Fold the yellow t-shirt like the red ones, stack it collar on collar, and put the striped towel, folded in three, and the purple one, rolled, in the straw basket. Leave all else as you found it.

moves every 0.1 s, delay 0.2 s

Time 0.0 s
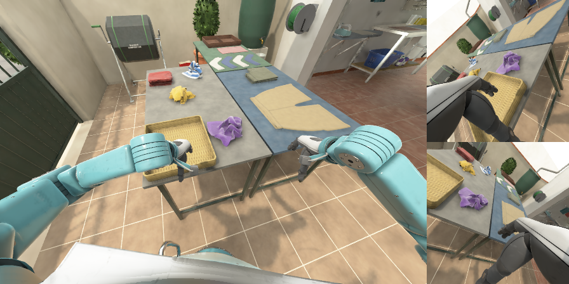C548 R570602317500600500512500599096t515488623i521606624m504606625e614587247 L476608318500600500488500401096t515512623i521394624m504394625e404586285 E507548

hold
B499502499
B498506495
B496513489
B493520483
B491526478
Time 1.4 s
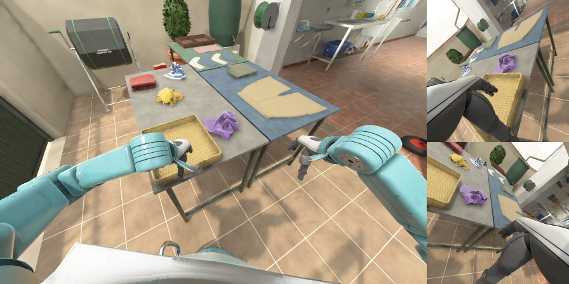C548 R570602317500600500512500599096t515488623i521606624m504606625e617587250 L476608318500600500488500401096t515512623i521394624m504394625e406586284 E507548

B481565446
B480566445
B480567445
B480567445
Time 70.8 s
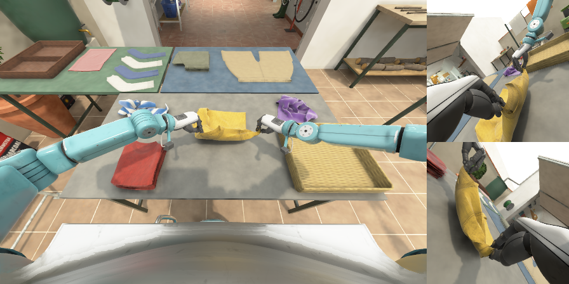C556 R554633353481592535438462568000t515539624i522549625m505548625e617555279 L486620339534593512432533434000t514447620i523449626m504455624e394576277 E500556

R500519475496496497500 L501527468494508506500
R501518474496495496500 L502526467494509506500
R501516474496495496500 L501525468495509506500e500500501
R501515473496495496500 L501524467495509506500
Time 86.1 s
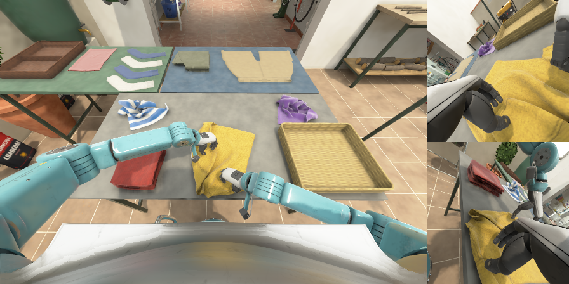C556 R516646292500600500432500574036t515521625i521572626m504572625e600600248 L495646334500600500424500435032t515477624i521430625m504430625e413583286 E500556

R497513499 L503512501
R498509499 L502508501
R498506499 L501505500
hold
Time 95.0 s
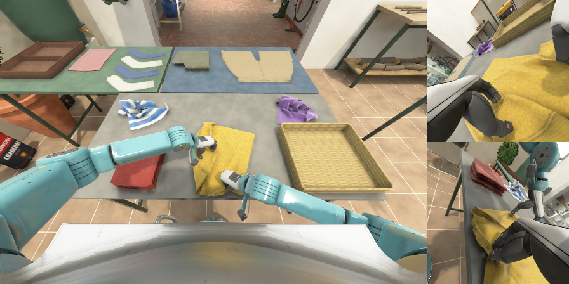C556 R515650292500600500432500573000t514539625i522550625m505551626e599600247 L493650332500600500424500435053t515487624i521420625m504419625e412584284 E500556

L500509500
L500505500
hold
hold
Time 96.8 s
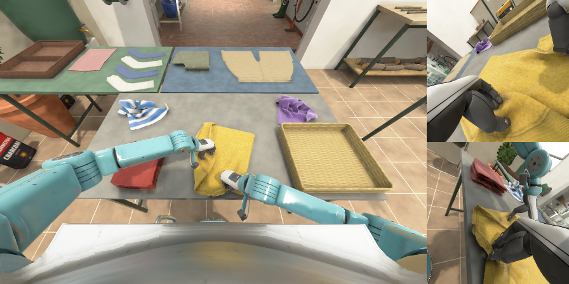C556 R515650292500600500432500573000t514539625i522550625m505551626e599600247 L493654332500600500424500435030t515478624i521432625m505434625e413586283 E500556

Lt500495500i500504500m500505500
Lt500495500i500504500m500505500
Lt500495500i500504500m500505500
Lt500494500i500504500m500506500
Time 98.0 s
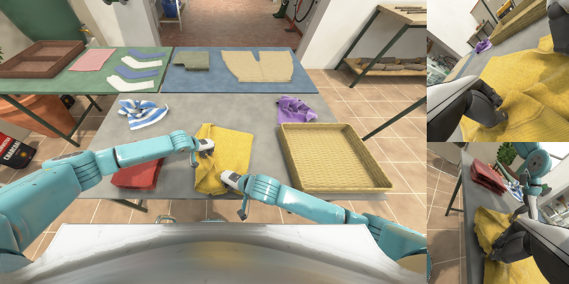C556 R515650292500600500432500573000t514539625i522550625m505551626e599600247 L493654332500600500424500435005t515467625i521446626m504449627e413586283 E500556

Lt503474491i498515494m500509495
Lt505462482i497522488m501514492
Lt506458479i497525486m502516491
hold
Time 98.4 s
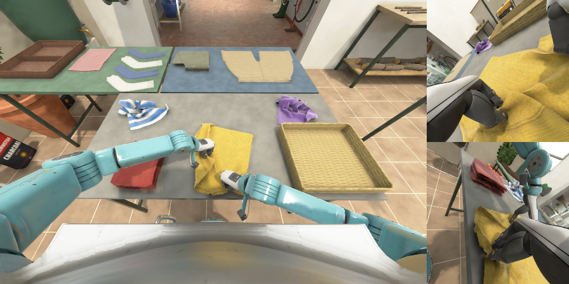C556 R515650292500600500432500573000t514539625i522550625m505551626e599600247 L493654332500600500424500435002t514467625i521449626m503450626e413586283 E500556

L500501500
Lt506458479i497525486
Li497526486m503516491
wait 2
L499498500
L497495500
L495489500m502517490
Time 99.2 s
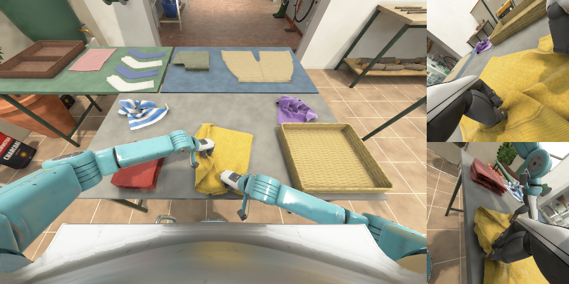C556 R515650292500600500432500573000t514539625i522550625m505551626e599600247 L493654332500600500424500435001t514465625i521449626m503450627e413586283 E500556

L493483499
L491478499
L490476499
L491477499
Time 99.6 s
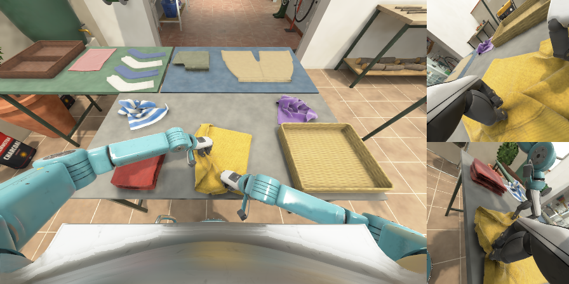C556 R515650292500600500432500573000t514539625i522550625m505551626e599600247 L490649331500600500424500435001t515465625i521449626m504450627e410584283 E500556

L492481499e489488502
L494487499e492490502
L496491500
L498496500
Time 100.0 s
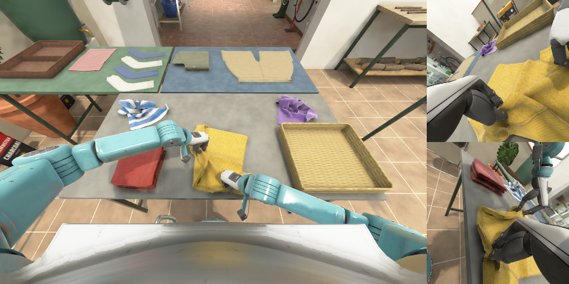C556 R515650292500600500432500573000t514539625i522550625m505551626e599600247 L487640331500600500424500435001t515465625i521449626m504450627e405580283 E500556

hold
hold
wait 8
L501502501
L503504501
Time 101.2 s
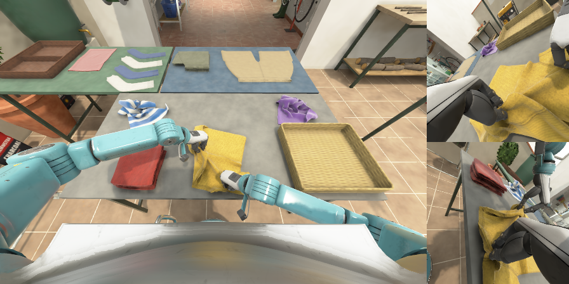C556 R515650292500600500432500573000t514539625i522550625m505551626e599600247 L486639331500600500424500435001t515465625i521449626m504450627e404578283 E500556

L506508502
L509512503
L512516503
L513518504
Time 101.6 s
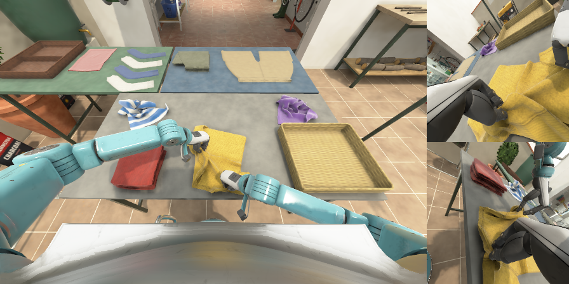C556 R515650292500600500432500573000t514539625i522550625m505551626e599600247 L488641332500600500424500435001t515465625i521449626m504450627e405579284 E500556

L512517504
L510514503
L507510502
L505506501
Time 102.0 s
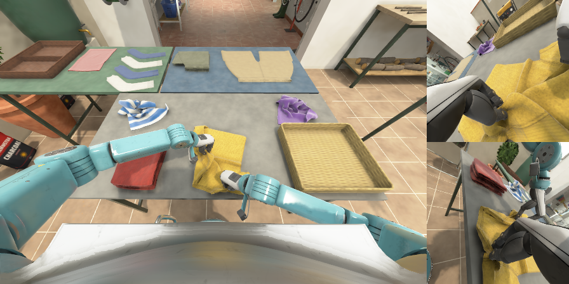C556 R515650292500600500432500573000t514539625i522550625m505551626e599600247 L493648333500600499424499435001t515465625i521449626m504450627e412583284 E500556

hold
L501501500
hold
hold
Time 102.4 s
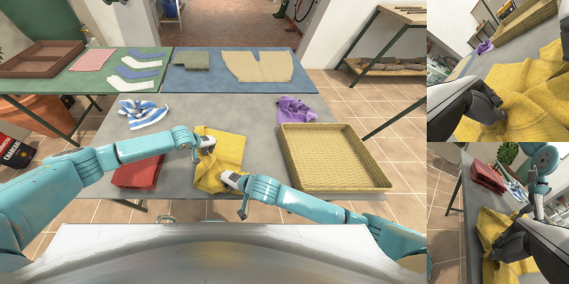C556 R515650292500600500432500573000t514539625i522550625m505551626e599600247 L495651334500600500424500435001t515465625i521449626m504450627e414585285 E500556

hold
Lt505463482i498523488m501513492
Lt502484493i500504496m500497497
Lt501509499i500483500m500477501
Lt500519500i500479500m501476499
Lt501523500i499476499m501479498
Lt500515500i500484499m500489498
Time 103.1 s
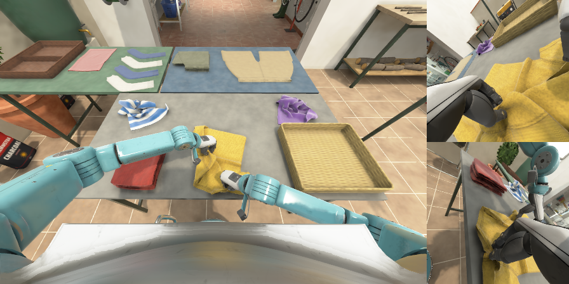C556 R515650292500600500432500573000t514539625i522550625m505551626e599600247 L495651334500600500424500435011t515466623i521441625m504438627e414585285 E500556

Lt500505500i500493500m500496500
Li500499500
Lt500499500
Lt500499500i500501500
hold
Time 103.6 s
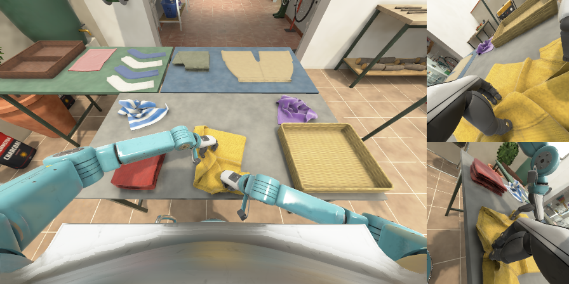C556 R515650292500600500432500573000t514539625i522550625m505551626e599600247 L495651334500600500424500435046t515484624i521423625m504423626e414585285 E500556

hold
L499497500
L498494499
L496488498
L494484498
L493482498
L494482498
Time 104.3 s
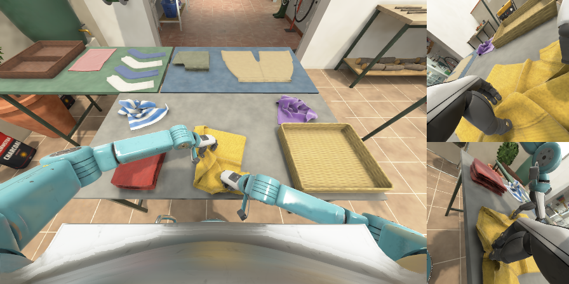C556 R515650292500600500432500573000t514539625i522550625m505551626e599600247 L494648333500600500424500435046t515483624i521423625m504423626e413584284 E500556

L495486499
L497491499
hold
hold
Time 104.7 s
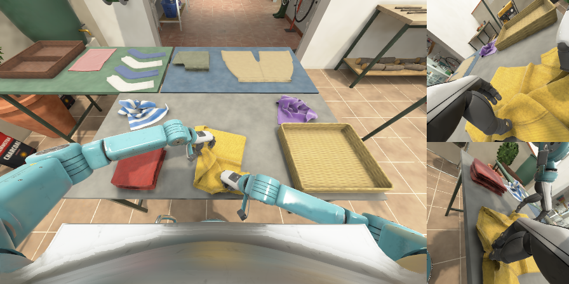C556 R515650292500600500432500573000t514539625i522550625m505551626e599600247 L491641332500600500424500435046t515483624i521423625m504423626e409581285 E500556

hold
L502501499500499500500
L505501497500498500500
L508502494500496500500
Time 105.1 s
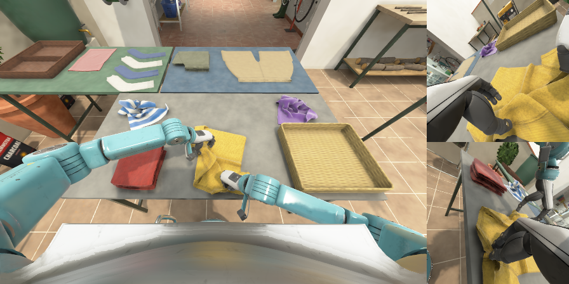C556 R515650292500600500432500573000t514539625i522550625m505551626e599600247 L491640332500600500424500434046t515483624i521423625m504423626e408580285 E500556

L511503492500495500500
L514505491500494500500
L515507491500493500500
L512511492500494500500
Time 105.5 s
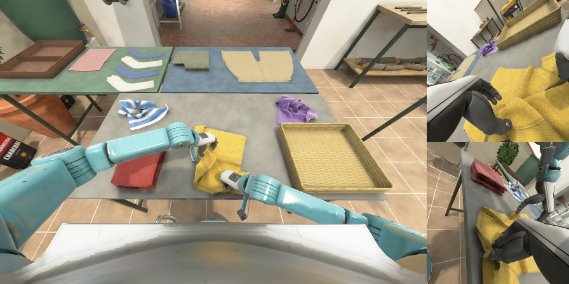C556 R515650292500600500432500573000t514539625i522550625m505551626e599600247 L495641330500600500428500430046t515483624i521423625m504423626e411583284 E500556

L509515494501496500500e509509497
L505516496
L502515499
L501511499
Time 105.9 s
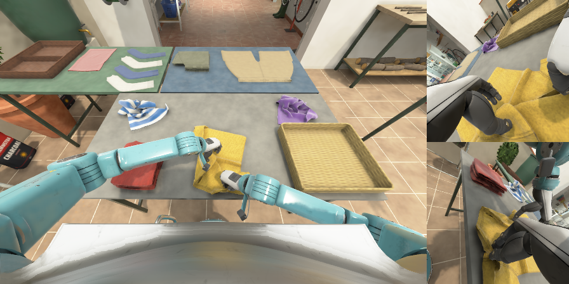C556 R515650292500600500432500573000t514539625i522550625m505551626e599600247 L500646327500600500434500425046t515483624i521423625m504423626e415587282 E500556

L500507499
L500503500
hold
hold
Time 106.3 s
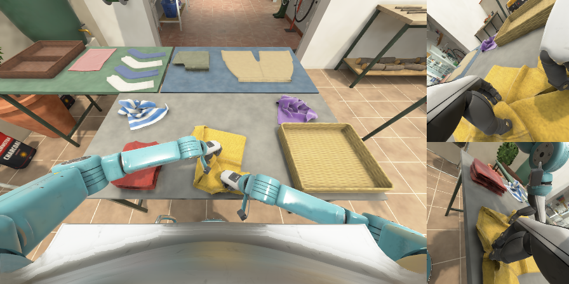C556 R515650292500600500432500573000t514539625i522550625m505551626e599600247 L500650326500600500434500425046t515483624i521423625m504423626e417589281 E500556

L500500500
hold
Lt500495500i500505500m500505500
hold
Lm500506500
Lt500496500i500504500m500506500
Lt500496500i500504500m500506500
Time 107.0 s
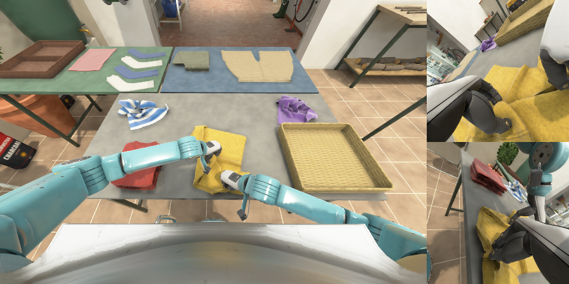C556 R515650292500600500432500573000t514539625i522550625m505551626e599600247 L500650326500600500434500425039t515480624i521426625m504426626e417589281 E500556

Lt500496500i500504500m500506500
Lt500496500i500504500m500506500
Lt500496500i500504500m500506500
Lt500496500i500504500m500506500
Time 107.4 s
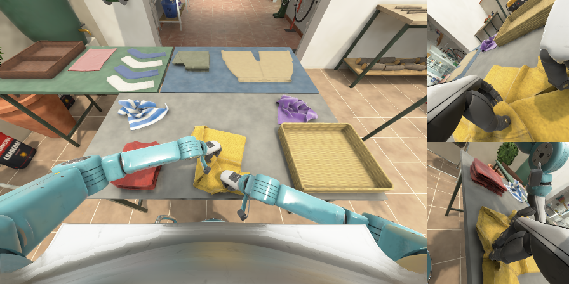C556 R515650292500600500432500573000t514539625i522550625m505551626e599600247 L500650326500600500434500425029t515476624i521431625m504433626e417589281 E500556

Lt500495500i500504500m500506500
Lt500495500i500504500m500506500
Lt500495500i500504500m500506499
Lt500495500i500504500m500506499
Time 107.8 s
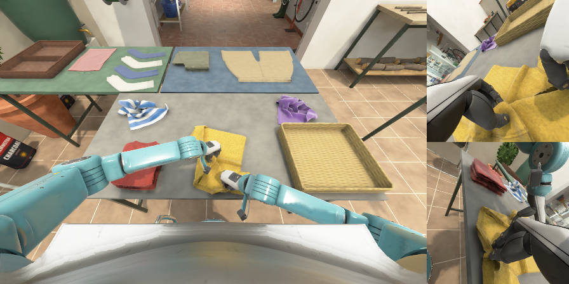C556 R515650292500600500432500573000t514539625i522550625m505551626e599600247 L500650326500600500434500425019t516472625i521435625m504440626e417589281 E500556

Lt500495500i500505500m500506500
Lt499495500i500505500m500505500
Lt499494500i500505500m500505500
Lt499494499i500505500m500506499
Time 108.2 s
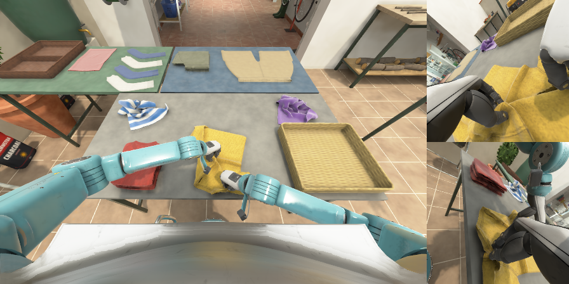C556 R515650292500600500432500573000t514539625i522550625m505551626e599600247 L500650326500600500434500425008t516467625i521440625m504447625e417589281 E500556

Lt500492499i500506500
Lt500496499i500506500
Li500507499m500503499
Lt500493498
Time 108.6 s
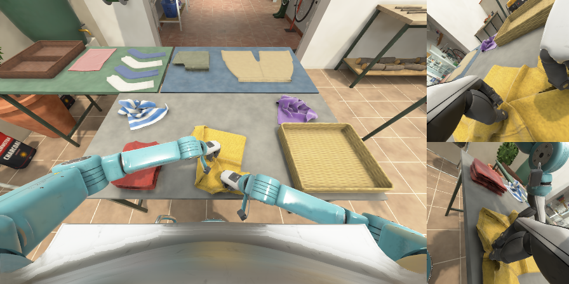C556 R515650292500600500432500573000t514539625i522550625m505551626e599600247 L500650326500600500434500425003t515465626i521444626m504450627e417589281 E500556

Lt501478493i499512495m501508496
Lt503464485i498520490m502513493
Lt505455477i497526485m502516490
hold
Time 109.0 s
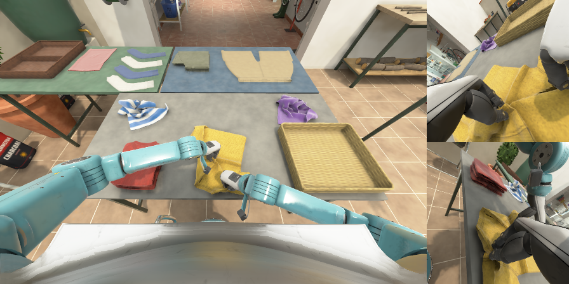C556 R515650292500600500432500573000t514539625i522550625m505551626e599600247 L500650326500600500434500425002t515466626i521449626m503450627e417589281 E500556

hold
L498498500
L496494500
L492488500t505457477
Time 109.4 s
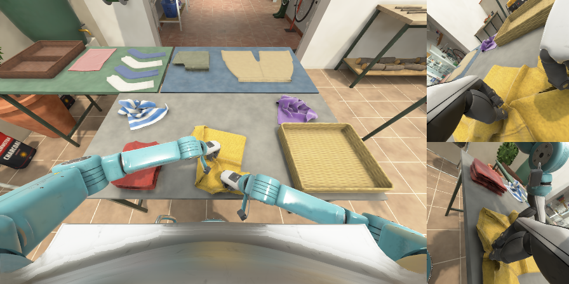C556 R515650292500600500432500573000t514539625i522550625m505551626e599600247 L500650326500600500434500425000t515464626i521448626m504450627e417589281 E500556

L488484500m502517490
L485480499
L484478499
L484478500
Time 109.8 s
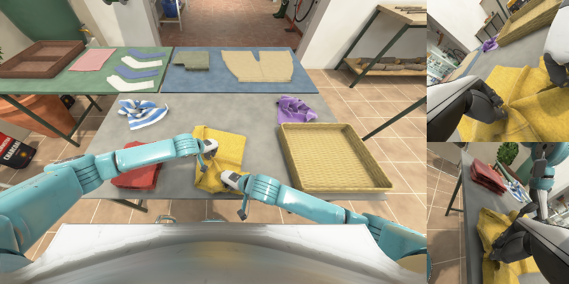C556 R515650292500600500432500573000t514539625i522550625m505551626e599600247 L497646326500600500434500425000t515464626i521448626m504450627e413587281 E500556

L486481500
L490487500
L494492500
L497496501
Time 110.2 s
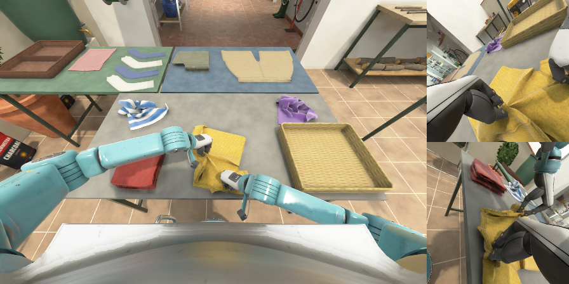C556 R515650292500600500432500573000t514539625i522550625m505551626e599600247 L490637326500600500434500425000t515464626i521448626m503450627e406583281 E500556

hold
hold
hold
hold
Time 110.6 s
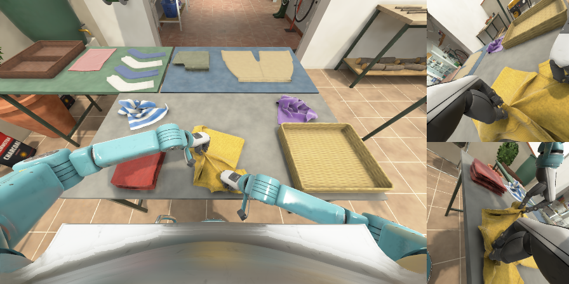C556 R515650292500600500432500573000t514539625i522550625m505551626e599600247 L489635326500600500434500425000t515464626i522448626m503450627e404582281 E500556

L499499501t505459480i497525487m502516491
L497499502t503466485i497521490m502513493
L494499504t502473490i498516493m501511494
L491499506t501479493i498512495m502509495
L489498508t501482494i498510496m503507496
L488498509t501484496i499509497m503506497
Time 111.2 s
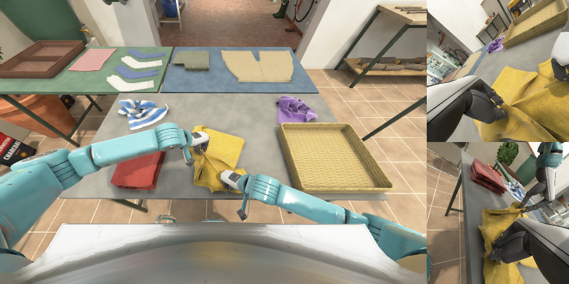C556 R515650292500600500432500573000t514539625i522550625m505551626e599600247 L487635327500600500434500425000t515464626i522448626m501450627e404581281 E500556

L488498510t500486496i500508497
L488498510t499487496i499507497m501506497
L488497510t498488497i499506498
L489498509m500505497
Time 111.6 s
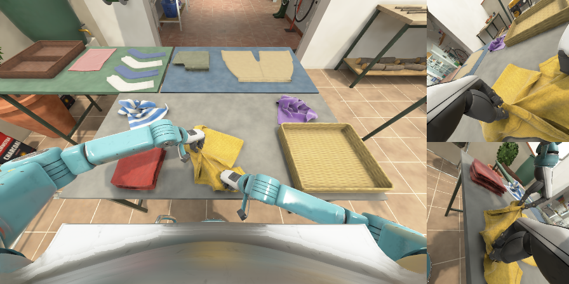C556 R515650293500600500432500573000t514540625i522550626m505552626e599600247 L483634330500600500434500425001t517465626i522447626m504450627e401580280 E500556

L493499505t498490497
L496500503t498491497i500505498
hold
Lm501503499
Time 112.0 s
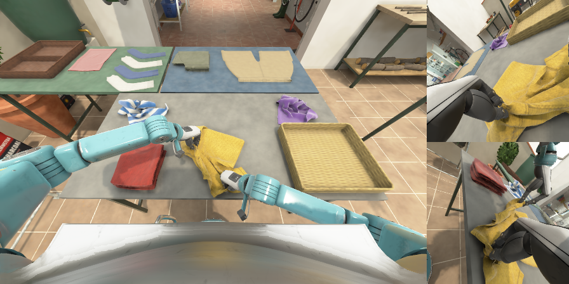C556 R515650292500600500432500573000t514540625i522550626m505552626e599600247 L479634333500600500434500425000t517463626i521447626m504452626e399578280 E500556

hold
Lt498492498
hold
hold
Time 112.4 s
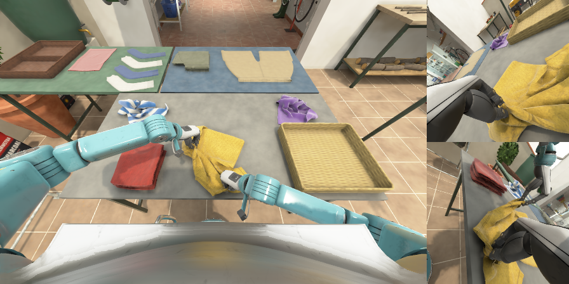C556 R515650292500600500432500573000t514540625i522550626m505552626e599600247 L478634333500600500434500425000t517464626i522447626m504452626e399577280 E500556

hold
R502498502500501500500 L498498498
R504496503 L494497496t499483494i498510496m500505497
R508492505 L489495494500501500500t501471487i497518492m501510494
R512489507500501500500 L484493491499502500500t503459479i497526487m501514492e484489494
R515486510500502500500 L480491489499502500500t504458477i496527485m501514491e480486491
R516485510500502500500 L478491487500502500500i495527486
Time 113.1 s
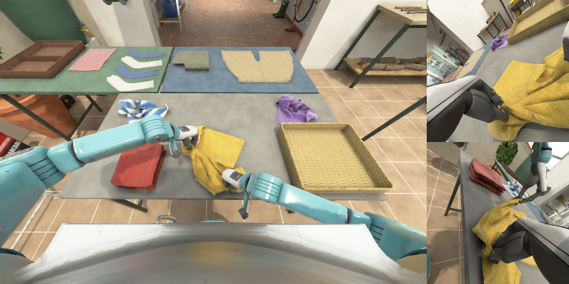C556 R517648293500600500432500574000t514540625i522550626m505552626e601599247 L476632332500600500434500425000t517463626i522448626m504452626e396576279 E500556

R515487508 L480495486500502501500
R512492506500501500500 L483501485499502501500
R509499503500502500500 L487509484498502502500
R508505500 L490515483497501503500
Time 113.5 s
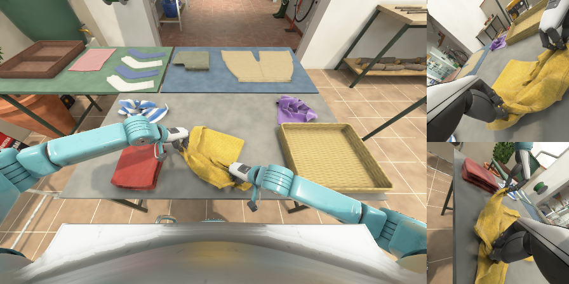C556 R523642297500600500434500575000t514540625i522550626m505552626e606595249 L467629327500600500431500427000t517463626i522448626m504454625e388571274 E500556

R506510497 L492519482496500503500
R505511497500501500500e504497496 L494520482496500503500
R505511496 L494521481497500503500
R505511497 L494522481497500503500
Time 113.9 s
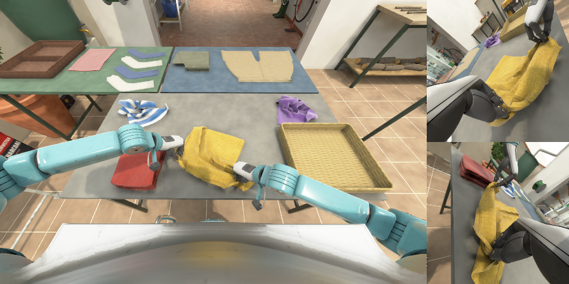C556 R526644298500600500435500576000t514540625i522550626m505552626e608594248 L463635319496600496430495428000t517463626i522448626m504454625e385572270 E500556

R505512496500501500500 L494522481497500503500
R504511497 L494521482497500504500
R504510497 L494519484497500503500
R504508497500501500500 L495517486497500503500
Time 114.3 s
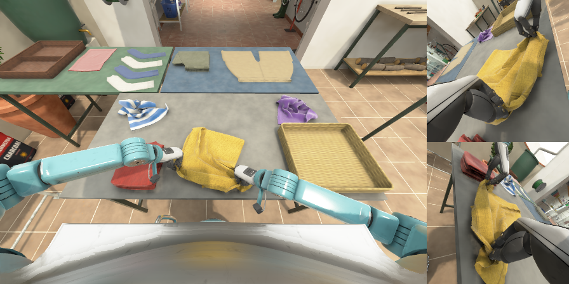C556 R528649296500600500436500577000t514540625i522550626m505552626e609593246 L460644311492599492431488429000t517463626i522448626m504454625e384574266 E500556

R503506498 L496512490
R502504500 L498507494499500501500
L499503498
L499502499
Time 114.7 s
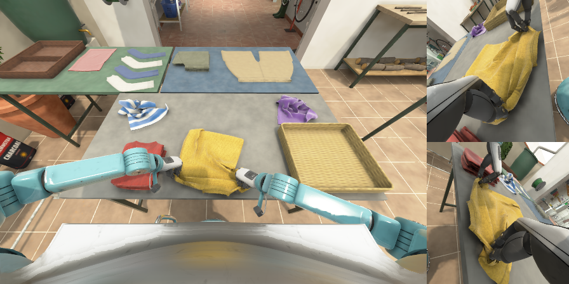C556 R530652295500600500437500578000t514540625i522550626m505552626e610593244 L458651305488599488431483429000t517463626i522448626m504454625e384577264 E500556

hold
L499500500
hold
hold
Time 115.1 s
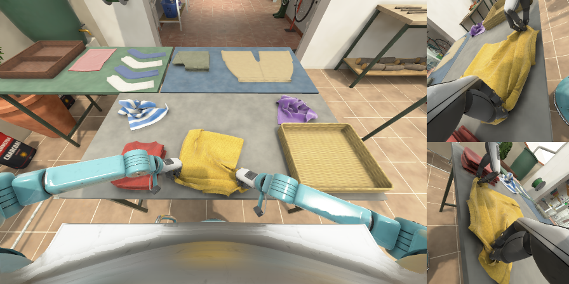C556 R530652295500600500437500578000t514540625i522550626m505552626e610593243 L458652304488599488431483429000t517463626i522448626m504454625e384577264 E500556

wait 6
Lt503459478i497526486m501511493
Lt501473487i498514493m500501497
Lt499501497i499492499m500486501
Lt498519499i500479500m500475502
Lt498522500i500479500m501477501
Lt498521500i500480499m500483499
Lt499508500i500492499m500491499
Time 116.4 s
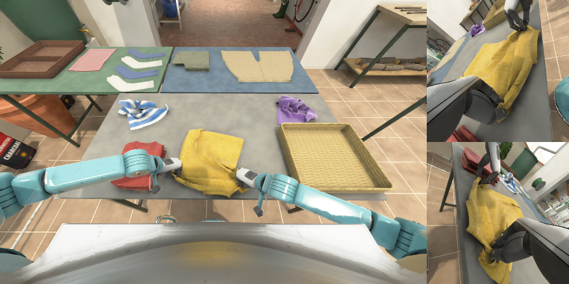C556 R530652295500600500437500578000t514540625i522550626m505552626e610593243 L458652304488598488431483429007t516464624i521441625m504442626e384577264 E500556

Li500498500
Lt500499500
hold
hold
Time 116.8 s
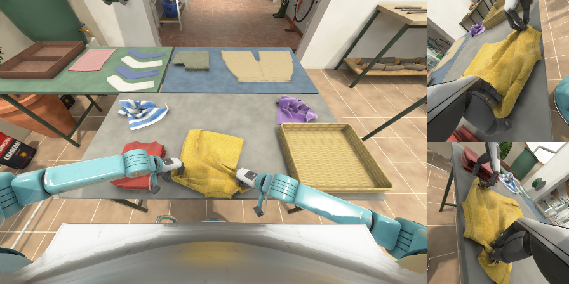C556 R530653295500600500437500578000t514540625i522550626m505552626e610593243 L458652304488598487431483429044t515483624i521424625m504425625e384577264 E500556

hold
L501497500
L501493499502500499500
L502488498503499497500
L503484496504499496500
L507482495505498495500
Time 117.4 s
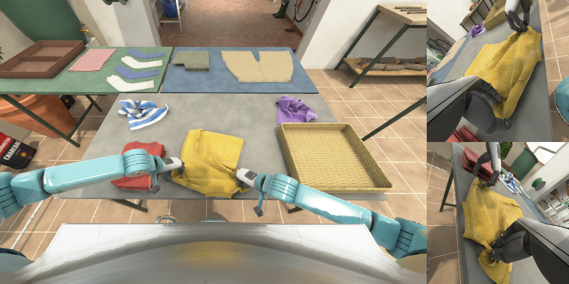C556 R530652295500600500437500578000t514540625i522550626m505552626e610593243 L458650304488599489431484429043t515482624i521424626m504424625e384576263 E500556

L511482493506497495500
L515486491505496496500
L515490491504495496500
L512494493503496497500e502505498
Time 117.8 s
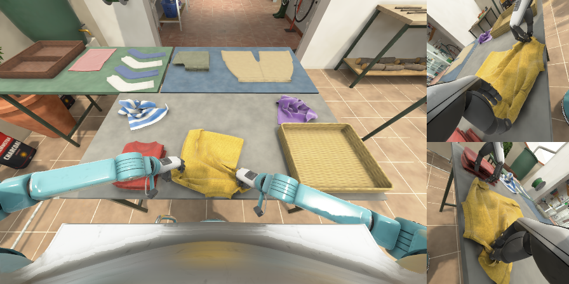C556 R530652295500600500437500578000t514540625i522550626m505552626e610593243 L461643303495600495433494426043t515482624i521425626m504424625e381575260 E500556

L507496495502498498500
L503498498
L501500499
hold
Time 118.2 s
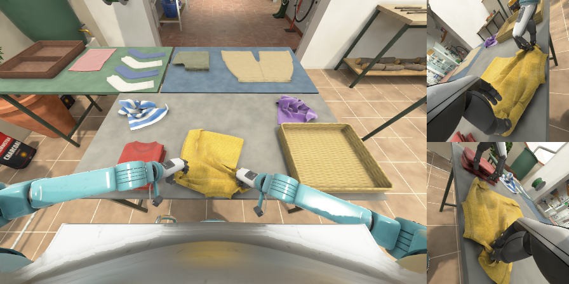C556 R530652295500600500437500578000t514540625i522550626m505552626e610593243 L466640300500600500437500423043t515482624i521425626m504424625e382578258 E500556

hold
L502501499500499500500
L505503498500498500500
L509505495500496500500
L512507493500494500500
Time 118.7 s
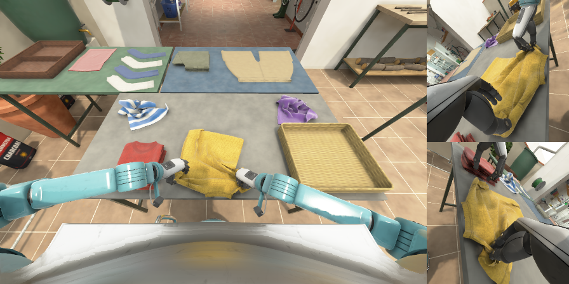C556 R530652295500600500437500578000t514540625i522550626m505552626e610593243 L467640299500600500437500422043t515482624i521425626m504424625e382578258 E500556

L514510492500493500500
L514512492500493500500
L512515494500495500500
L508518496500497500500
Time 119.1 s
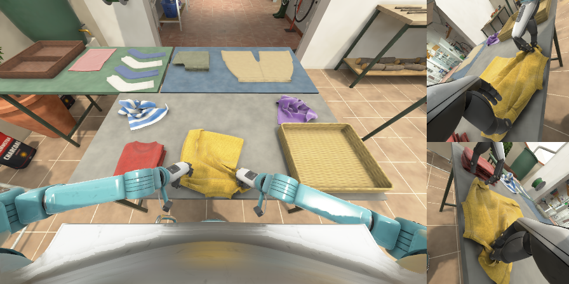C556 R530652295500600500437500578000t514540625i522550626m505552626e610593243 L471643297500600500443500418043t515482624i521425626m504424625e387584257 E500556

L504519497500498500500
L502517498
L501512499
L500508500
